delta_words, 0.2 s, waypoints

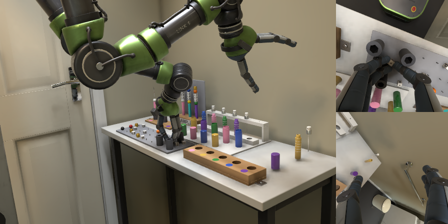R 267 116 926, 77 58 26, 61 -79 -5, 126, tips 0 -75 146, 12 74 147, -12 74 147. L -21 386 1185, 0 100 0, -76 0 65, 3, tips 0 11 145, 12 -12 147, -12 -6 146. Base. Camera 416, -2 24 97, 100 7 0

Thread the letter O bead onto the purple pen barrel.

R right 0i500500500m500500500 L up 30 away 3 cw 2 close 3t500496499i500506498m500500500 B500500500
